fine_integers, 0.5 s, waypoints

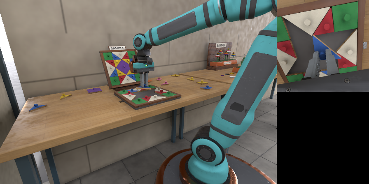R 415 81 87, 0 1 -100, 12 99 1, 15. Camera -183 603 286, 75 -60 -29, -63 -77 -4
41455,8150,8682,1913,31350,140,1496

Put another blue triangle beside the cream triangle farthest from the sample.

35318,1935,6116,405,31412,-27,1196
